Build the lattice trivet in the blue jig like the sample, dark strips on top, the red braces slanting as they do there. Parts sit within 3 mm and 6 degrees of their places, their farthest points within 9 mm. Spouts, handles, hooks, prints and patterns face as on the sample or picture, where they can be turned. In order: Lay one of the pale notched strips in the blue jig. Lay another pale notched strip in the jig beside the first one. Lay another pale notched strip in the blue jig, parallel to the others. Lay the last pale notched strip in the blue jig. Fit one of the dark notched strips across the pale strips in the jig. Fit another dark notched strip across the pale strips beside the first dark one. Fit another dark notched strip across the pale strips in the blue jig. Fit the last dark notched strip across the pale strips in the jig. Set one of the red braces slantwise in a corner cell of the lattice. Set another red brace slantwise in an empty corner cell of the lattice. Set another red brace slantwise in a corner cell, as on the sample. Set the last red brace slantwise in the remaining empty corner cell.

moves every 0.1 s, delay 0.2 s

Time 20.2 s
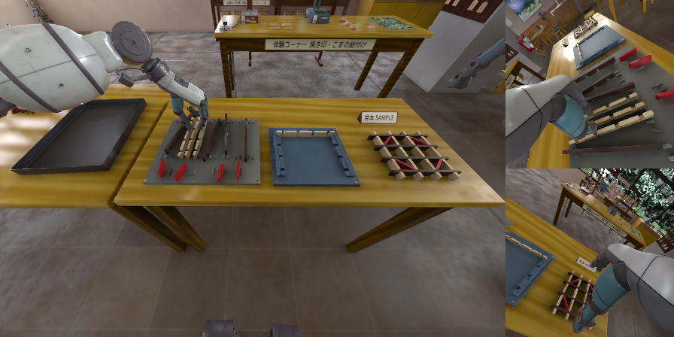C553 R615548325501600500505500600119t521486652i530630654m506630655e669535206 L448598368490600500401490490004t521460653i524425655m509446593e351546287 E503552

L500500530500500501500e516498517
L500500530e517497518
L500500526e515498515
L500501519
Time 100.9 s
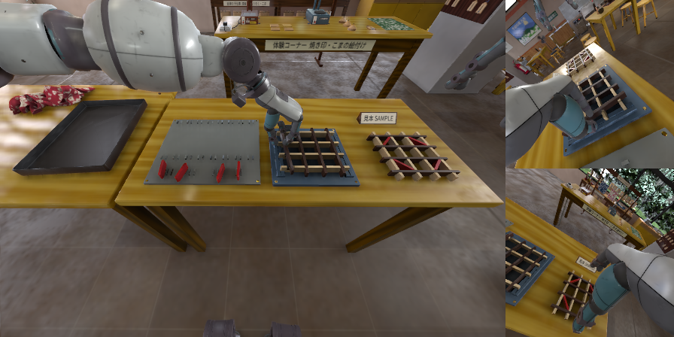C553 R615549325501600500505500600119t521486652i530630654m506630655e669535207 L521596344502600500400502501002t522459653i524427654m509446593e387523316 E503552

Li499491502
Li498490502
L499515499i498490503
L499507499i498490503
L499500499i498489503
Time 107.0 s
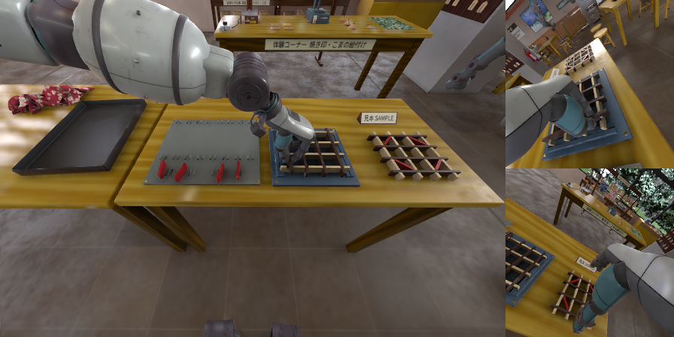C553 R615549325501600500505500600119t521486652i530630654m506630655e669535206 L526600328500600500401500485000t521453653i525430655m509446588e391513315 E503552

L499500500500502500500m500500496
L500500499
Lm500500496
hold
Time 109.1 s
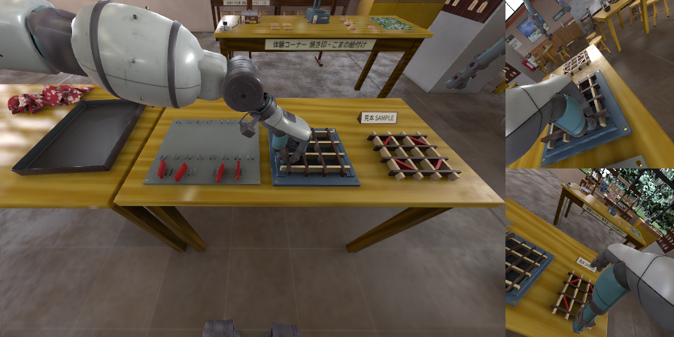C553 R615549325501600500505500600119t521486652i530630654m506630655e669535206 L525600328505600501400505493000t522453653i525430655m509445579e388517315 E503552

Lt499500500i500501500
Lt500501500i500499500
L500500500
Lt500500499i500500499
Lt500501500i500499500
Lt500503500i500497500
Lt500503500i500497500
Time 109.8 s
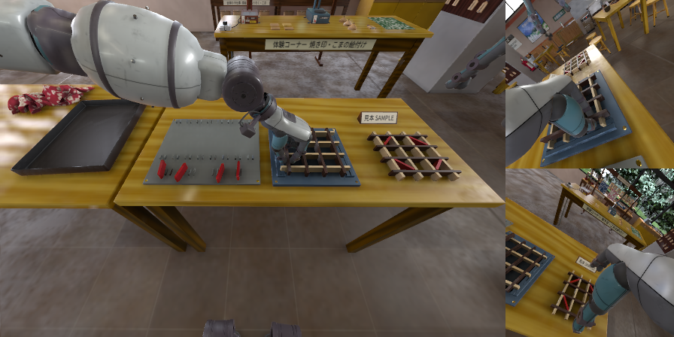C553 R615549325501600500505500600119t521486652i530630654m506630655e669535206 L525600328505600501400505493000t521455653i525428655m509445579e388517315 E503552

Lm500500502
hold
Lt500501500i499499500m500501509
Lm500501506
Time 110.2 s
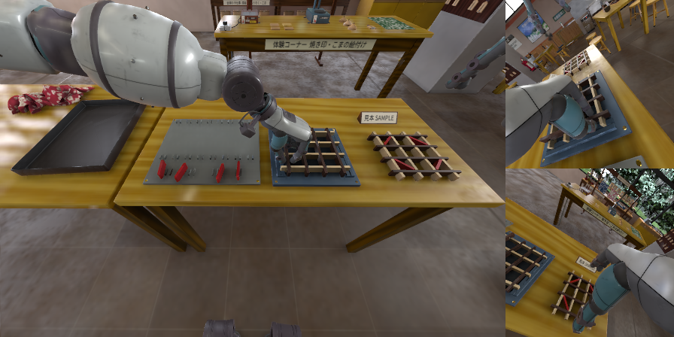C553 R615549325501600500505500600119t521486652i530630654m506630655e669535206 L525600328505600501400505493002t521458653i525425655m509445579e388517315 E503552

L500499500m500503506
Lm500501505
L500498500
L500496500t500501501
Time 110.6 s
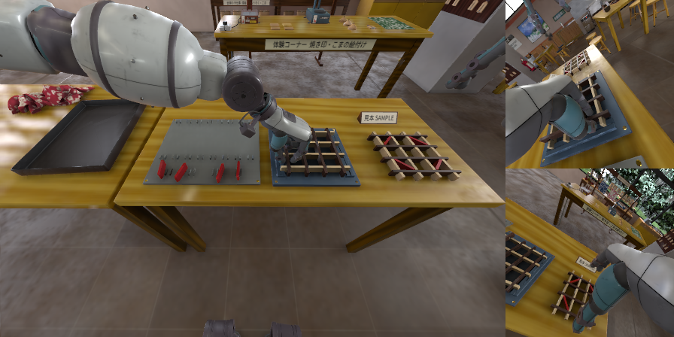C553 R615549325501600500505500600119t521486652i530630654m506630655e669535206 L525600328505600501400505493003t521458653i524424655m509447587e388517315 E503552

L500492500m500499502
L500488500m500499502
L499486507500501500500
L496488519500502501500e498498499
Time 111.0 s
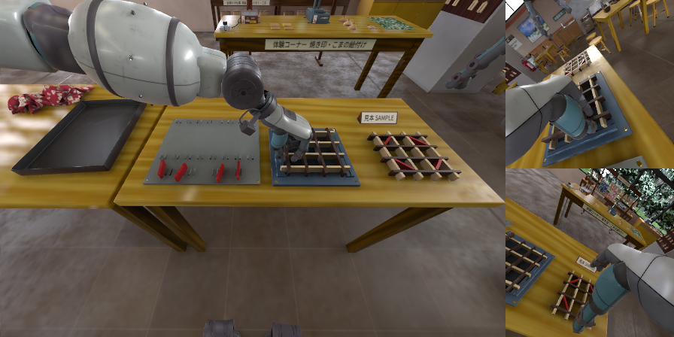C553 R615549325501600500505500600119t521486652i530630654m506630655e669535206 L525598328505600501400505493004t521459653i524424655m509447591e387516314 E503552

L492494530500504502500e500504501
L491498535500505503500e504510504
L492502532499505503500e504513505
L494502525e504510504
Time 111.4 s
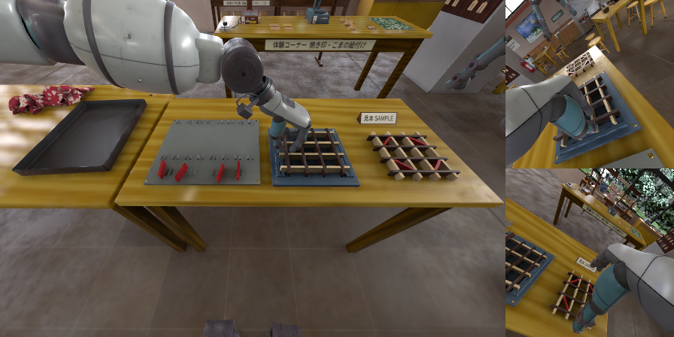C553 R615549325501600500505500600119t521486652i530630654m506630655e669535206 L523594336503600501400503497004t521459654i524424655m509446592e387516314 E503552

L497503515500502501500e504505503
L499505505e503503502
L500506500
L499507500
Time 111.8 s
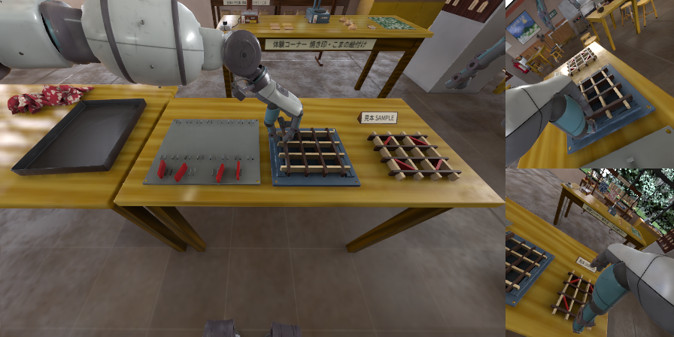C553 R615549325501600500505500600119t521486652i530630654m506630655e669535206 L521595346501600500400501502004t521459654i524424655m509446592e389520316 E503552

L499507500
L500509500
L500509500
hold
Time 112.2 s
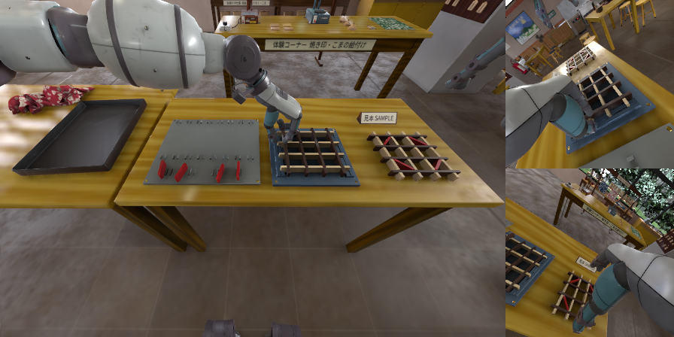C553 R615549325501600500505500600119t521486652i530630654m506630655e669535206 L521597346501600500400501502004t521459654i524425655m509446592e389522316 E503552

hold
L499500500t500499500
L498497499
L494493496500499501500
L487489491500498500500i500501500
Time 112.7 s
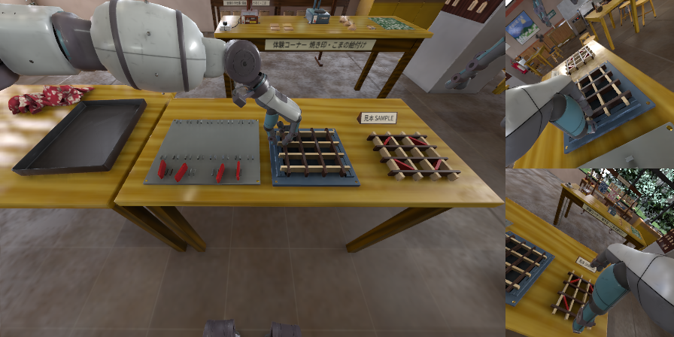C553 R615549325501600500505500600119t521486652i530630654m506630655e669535206 L521599346501600500400501502004t521459654i524424655m509446592e389523316 E503552

L475490482500497500500e473489483
L463492474500496500500e463488474
L457495469500495500500e457490468
L455499468500494501500
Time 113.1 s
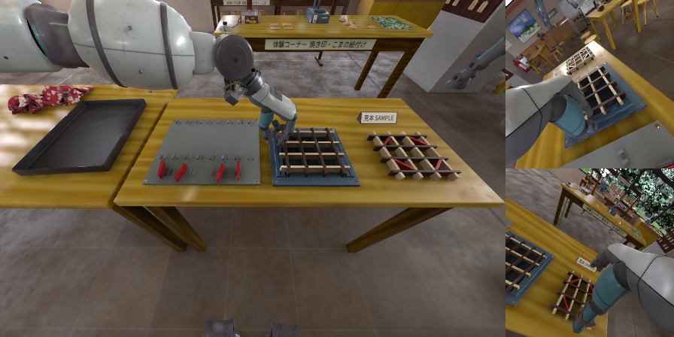C553 R615549325500600500505500600119t521486652i530630654m506630655e669535206 L515595342500600500400500500003t521458654i524425655m509446592e382520312 E503552

L457502470500495501500
L461505472500496501500
L471507480500497500500
L482509488499498500500e484505484
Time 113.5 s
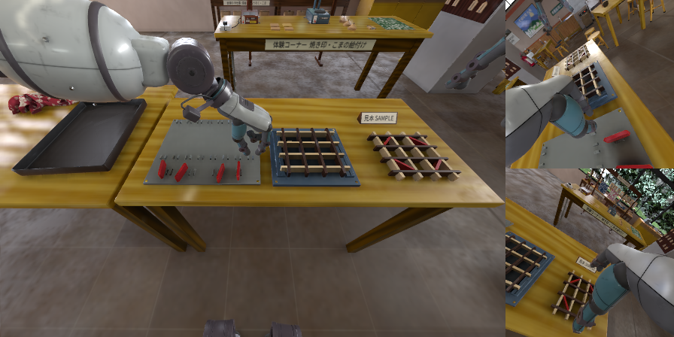C553 R615549325500600500505500600119t521486652i530630654m506630655e669535206 L496594329500600501400500492002t521458654i524425655m509446592e364518298 E503552

L492507495e495500494
Le499499499
hold
hold
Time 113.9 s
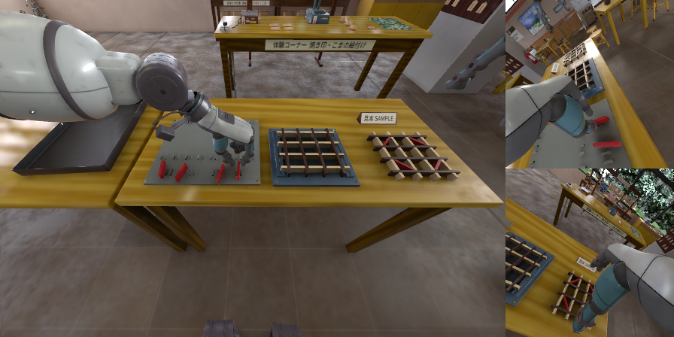C553 R615549325501600500505500600119t521486652i530630654m506630655e669535206 L487597323500600501401500488002t521458654i524425655m509446592e355520290 E503552

L500506499
L501511498
L501514498
L500512500500501501500
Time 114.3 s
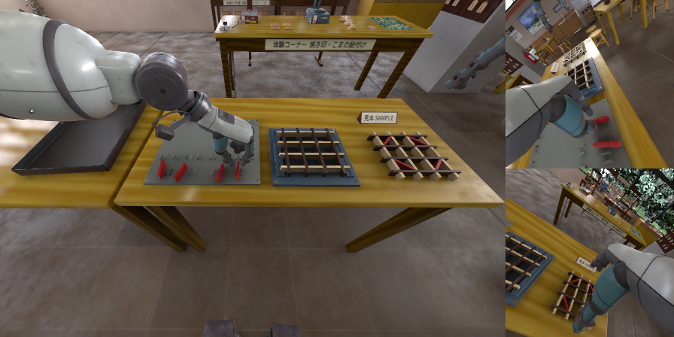C553 R615549325501600500505500600119t521486652i530630654m506630655e669535206 L487598323500600501401500489002t521458654i524425655m509446592e355520290 E503552

L500508500
L500503500500500500500
hold
hold
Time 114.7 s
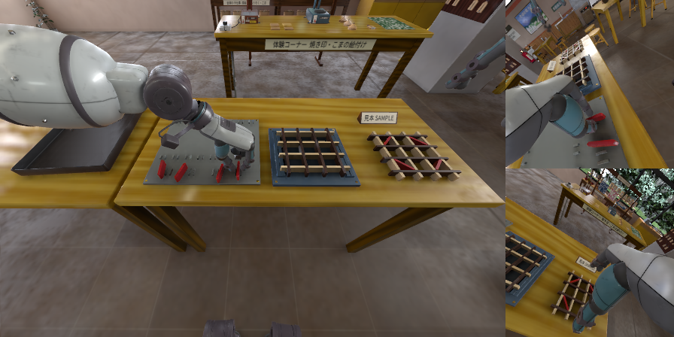C553 R615549325501600500505500600119t521486652i530630654m506630655e669535206 L488603323499600500401499489002t521458654i524425655m509446592e356522291 E503552

L500501500t500495500i500503500
Lt500494499i500504500
L500501500t500494499i500505500
Lt500495500i500505500
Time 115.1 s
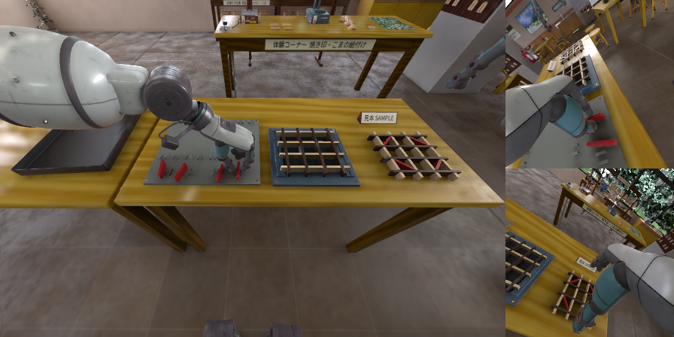C553 R615549325501600500505500600119t521486652i530630654m506630655e669535206 L488603323499600501401499489001t521457654i524426655m509446592e356522291 E503552

Lt501497499i501503499
L500499500t502491497i502510496m500500497
L500494500t502484493i503516493m500501496
Re500500501 L501485501t502483493i503517493m500500496e500491498
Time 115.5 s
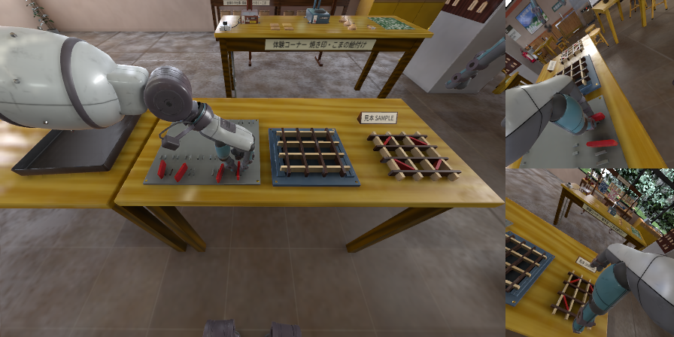C553 R615549325501600500505500600119t521486652i530630654m506630655e669535206 L488603323499600501401499489000t521453654i524429656m509446592e356523291 E503552

L505474502500498500500t502483494m500500496e504484500
L512467505500496500500m500500496e508481504
L526471512501493500500i502517494m500500496e522478516
L539480519501490501500m500500496e534475527
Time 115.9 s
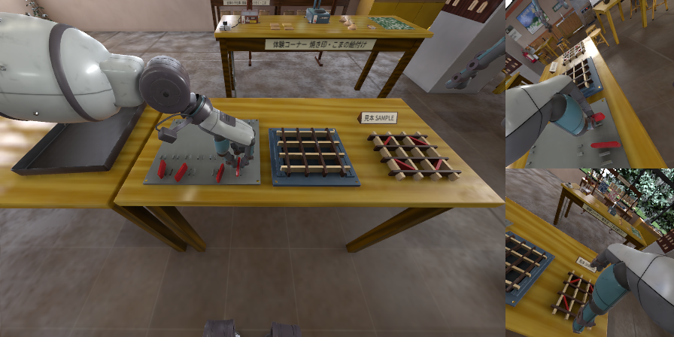C553 R615549325501600500505500600119t521486652i530630654m506630655e669535206 L488597323499600501401499488000t521452652i525431654m509446587e356519290 E503552

L547489522501487501500e542476532
L549492523502485501500m500500496e545477531
L549494522503484500500e549481530
L548495522503483500500e551484528
